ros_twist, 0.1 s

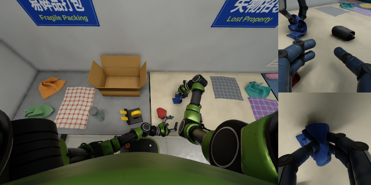R 512 -360 860, -1 -11 -99, -10 -99 11, 6, tips 0 -15 146, 12 9 148, -12 8 148. L 293 -257 890, 58 -78 -24, -80 -59 0, 32, tips 0 25 146, 12 -24 147, -12 -24 147. Base. Head 0 62. Camera 97 -1 1712, 47 0 -88, 0 -100 0

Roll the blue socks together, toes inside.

right_twist: {linear: {x: 0.003, y: 0.031, z: 0.011}, angular: {x: -0.47, y: 0.02, z: 0.10}}
right_gripper: {position: 0.000}
right_thumb: {thumb_x: 0.000, thumb_y: 0.000, thumb_z: 0.000}
right_index: {index_x: 0.000, index_y: 0.000, index_z: 0.000}
right_middle: {middle_x: 0.000, middle_y: 0.000, middle_z: 0.000}
left_twist: {linear: {x: 0.000, y: 0.000, z: 0.000}, angular: {x: 0.00, y: 0.00, z: 0.00}}
left_gripper: {position: 0.032}
left_thumb: {thumb_x: 0.000, thumb_y: 0.000, thumb_z: 0.000}
left_index: {index_x: 0.000, index_y: 0.000, index_z: 0.000}
left_middle: {middle_x: 0.000, middle_y: 0.000, middle_z: 0.000}
cmd_vel: {linear: {x: 0.000, y: 0.000}, angular: {z: 0.00}}
head: {pan: 0.00, tilt: 0.00}
